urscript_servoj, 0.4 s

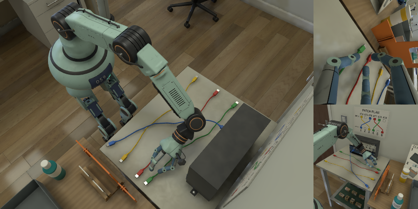R joints -3 64 64 123 -71 12, 592 -170 52, -10 -80 -60, -89 -20 40, 31, tips 0 -24 146, 20 12 146, -20 12 147. Torso joints 285. Base. Camera 825 -349 1016, -38 35 -86, 74 67 -5
servoj([-0.0456, 1.1126, 1.1088, 2.1460, -1.2432, 0.2073])
rq_move(200)
set_thumb([0.000, -0.024, 0.146])
set_index([0.020, 0.012, 0.146])
set_middle([-0.020, 0.012, 0.147])
set_torso([0.285])
set_base([0.000, 0.000, 0.0000])

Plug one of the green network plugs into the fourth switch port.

servoj([0.0087, 1.1824, 1.0314, 2.1218, -1.2132, 0.1799])
rq_move(199)
set_index([0.020, 0.011, 0.146])
set_middle([-0.020, 0.011, 0.147])
set_base([0.000, 0.000, -0.0002])
